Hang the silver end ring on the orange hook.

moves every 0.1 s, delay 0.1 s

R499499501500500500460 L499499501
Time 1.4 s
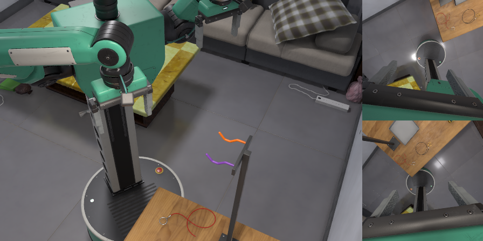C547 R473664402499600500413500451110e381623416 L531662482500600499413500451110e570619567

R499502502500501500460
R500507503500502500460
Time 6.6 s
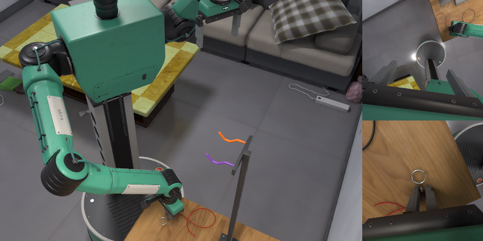C547 R495819427500600500438500578013e428706396 L531662482500600499413500451110e570619567

R499501500500500500487
hold
hold
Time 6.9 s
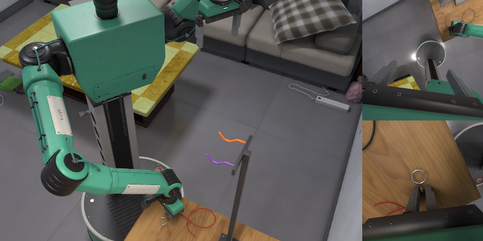C547 R495819428500600501437499578006e428706396 L531662482500600499413500451110e570619567

hold
hold
hold
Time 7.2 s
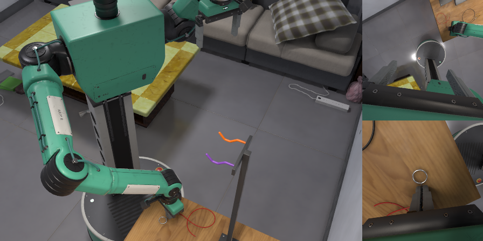C547 R495819427500600501438499578003e428706396 L531662482500600499413500451110e570619567

R499496500499499499500
R500490500499498499500
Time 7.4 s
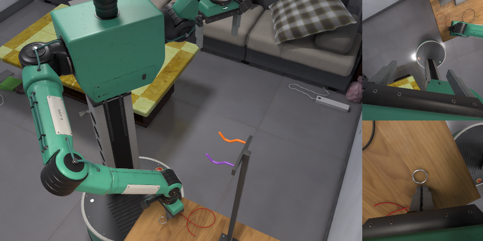C547 R495819427500600500437500578003e428706396 L531662482500600499413500451110e570619567

R500481500499495499500
R500472501498491498500
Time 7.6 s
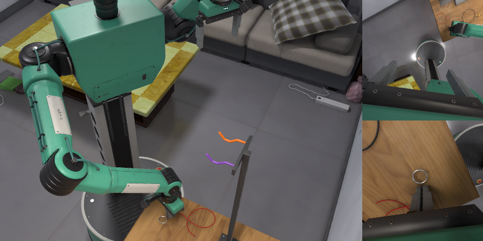C547 R495816427501600500436501577003e428705396 L531662482500600499413500451110e570619567

R501461500497487496500
R502453500496483495500
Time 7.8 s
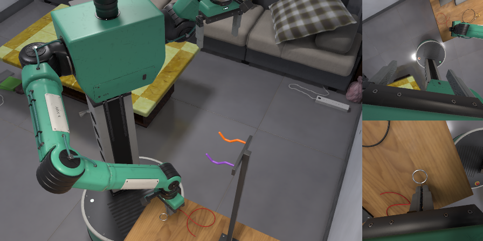C547 R496811427502600498432503573003e427701395 L531662482500600499413500451110e570619567

R503446500495479495500e491456496
R504440500493476494500
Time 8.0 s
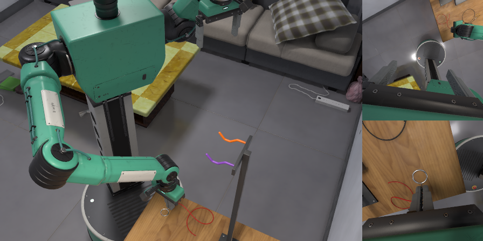C547 R496799427508600495421509560003e424693393 L531662482500600499413500451110e570619567

R505438499491474493500
R506438499490473493500
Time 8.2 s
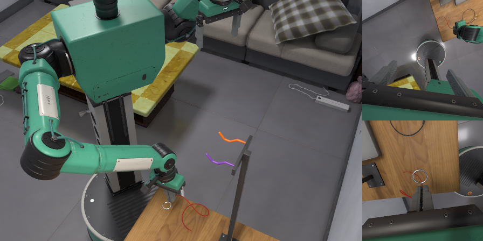C547 R498785427514599491412516544003e422683393 L531662482500600499413500451110e570619567

R507438499490473494500e486454505
R508438498489474495500e487454508
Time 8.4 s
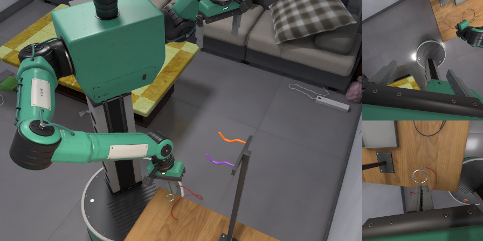C547 R499772426522597487406524523003e419673393 L531662482500600499413500451110e570619567

R509438498487475495500e485457509
R510438498486475495500e484459511
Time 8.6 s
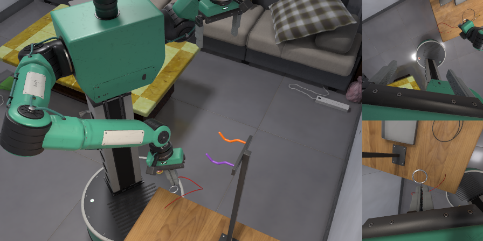C547 R501759426528595484404529502003e416662395 L531662482500600499413500451110e570619567

R511438498485475496500e484461512
R511438498485475496500e483463514
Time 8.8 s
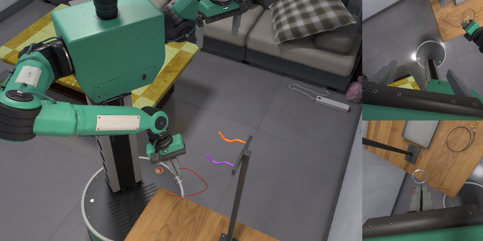C547 R503749425533592481406531486003e412653397 L531662482500600499413500451110e570619567

R511438497484476497500
R512437496483476497500
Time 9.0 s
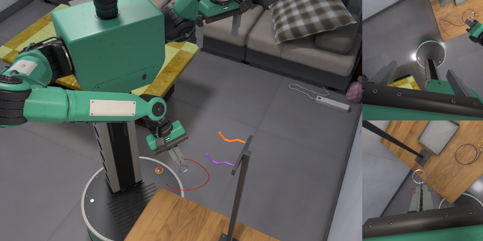C547 R506732424542588477414530460003e408645400 L531662482500600499413500451110e570619567

R514438496482477497500e485472515
R514439495481478498500e487474516
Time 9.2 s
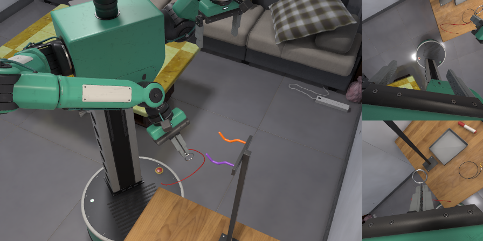C547 R509722424546585474421527446003e404638404 L531662482500600499413500451110e570619567

R513444495482481498500e489479514
R512450495483483498500e490484511
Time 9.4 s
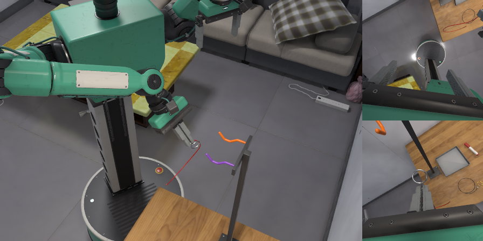C547 R513706422554579470434517427003e401632407 L531662482500600499413500451110e570619567

R510459496486486499500e493489509
R507468496489489500500e495493506
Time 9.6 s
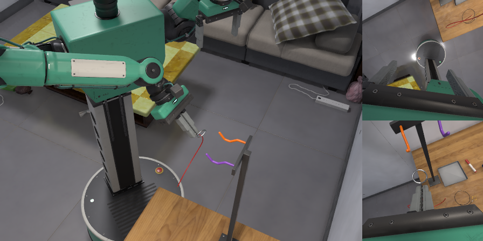C547 R515698421558575468442511419003e399628410 L531662482500600499413500451110e570618567

R505477498492492499500e497495504
R502486499495496499500e498497502
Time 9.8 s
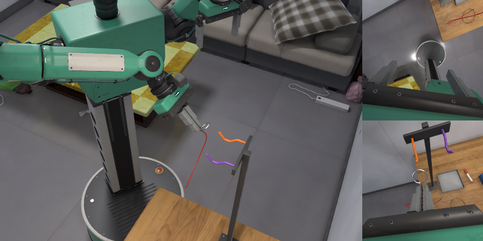C547 R517690420561572467450503413003e397626412 L531662482500600499413500451110e570619567

R500493500
hold
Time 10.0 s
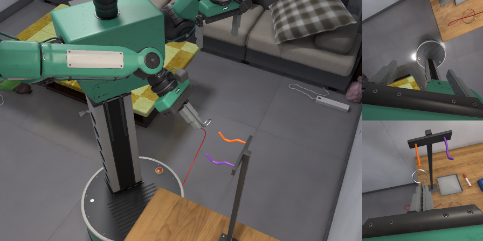C547 R518688420562571467452501412003e397625412 L531662482500600499413500451110e570619567

hold
hold
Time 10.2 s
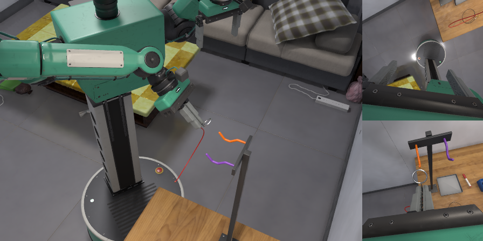C547 R518687420562571466452500412003e397625412 L531662482500600499413500451110e570619567

hold
hold
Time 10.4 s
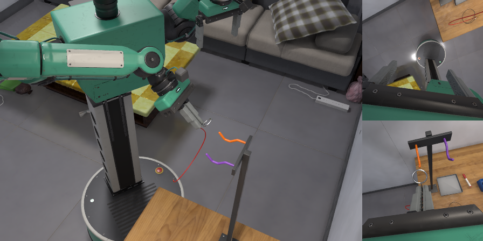C547 R518687420562571466452500412003e397625412 L531662482500600499413500451110e570619567

hold
hold
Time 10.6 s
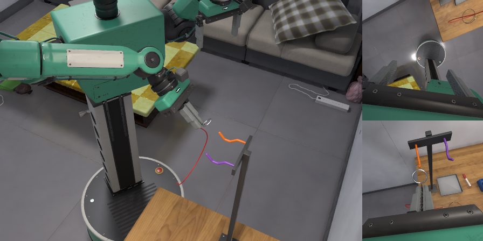C547 R518687420562571466452500412003e397625412 L531662482500600499413500451110e570619567

hold
hold
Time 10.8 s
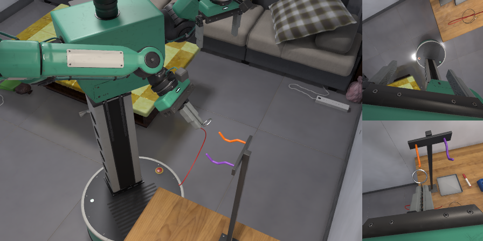C547 R518687420562571466452500412003e397625412 L531662482500600499413500451110e570619567

hold
hold
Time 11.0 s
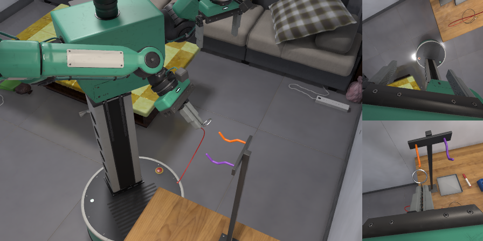C547 R518687420562571466452500412003e397625412 L531662482500600499413500451110e570619567

hold
hold
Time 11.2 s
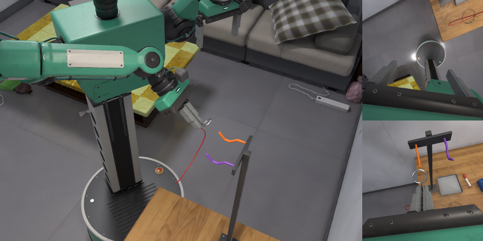C547 R518687420562571466452500412003e397625412 L531662482500600499413500451110e570619567

R501501499
R503502498
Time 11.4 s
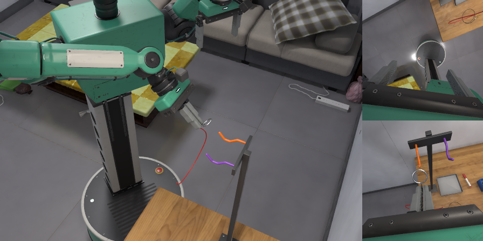C547 R518687420562571466452500412003e397625412 L531662482500600499413500451110e570619567

R508504495
R512505493499499499500
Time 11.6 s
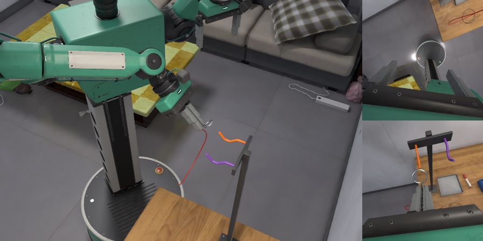C547 R519688419562571466452500412003e398625412 L531662482500600499413500451110e570619567

R513507493498499498500
R512508493498500496500
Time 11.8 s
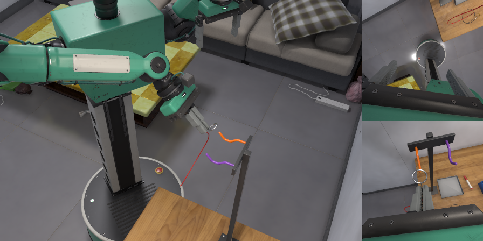C547 R523690417563570466453500412003e400626411 L531662482500600499413500451110e570619567

R510509493497500494500
R509511494495500492500
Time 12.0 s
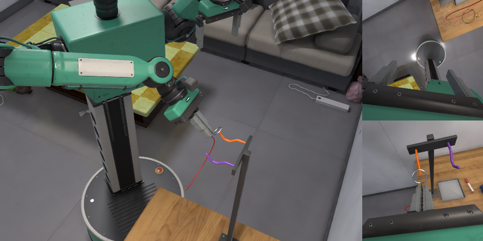C547 R526692416565568465453500412003e403628410 L531662482500600499413500451110e570619567

R508512495495500491500
R508511496495500490500
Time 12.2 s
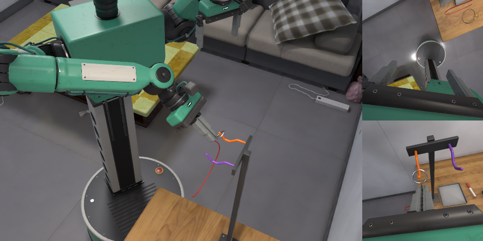C547 R528695414569562463453500412003e404630409 L531662482500600499413500451110e570619567

R507510496495500490500
R505509497495500491500
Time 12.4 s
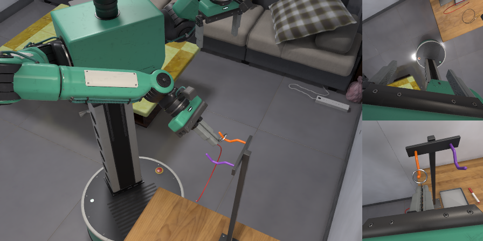C547 R530697413573556461453500412003e406634406 L531662482500600499413500451110e570619567

R502505498496500493500e504514492
R501503500498500495500
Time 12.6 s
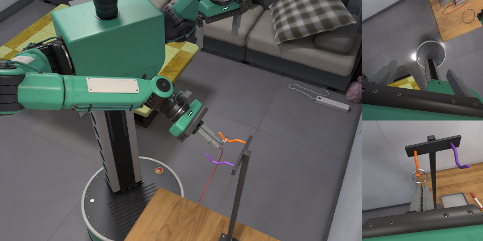C547 R531699413576550459453500412003e407639404 L531662482500600499413500451110e570619567

R500501501499500498500
hold
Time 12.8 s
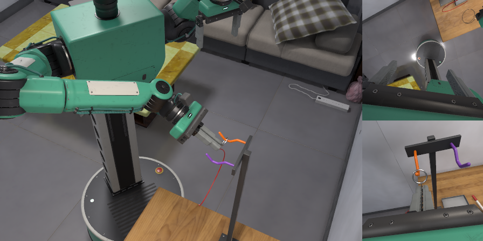C547 R532700412578547458453501412003e408640403 L531662482500600499413500451110e570619567

R498499501
hold
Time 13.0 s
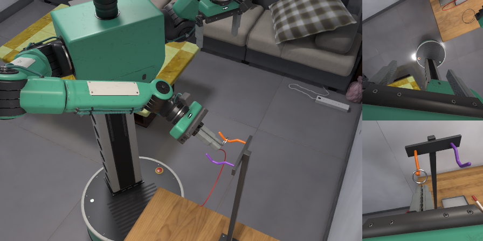C547 R532700412578547458453500412003e408641402 L531662482500600499413500451110e570619567

hold
hold
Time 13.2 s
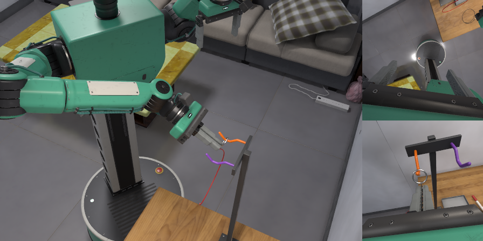C547 R532700413578547458453500412003e408641402 L531662482500600499413500451110e570619567

hold
hold
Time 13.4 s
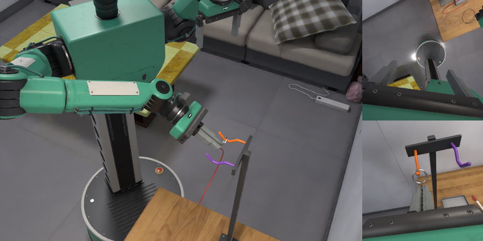C547 R532700413578547458453500412003e408641402 L531662482500600499413500451110e570619567

hold
R499499500500500500511
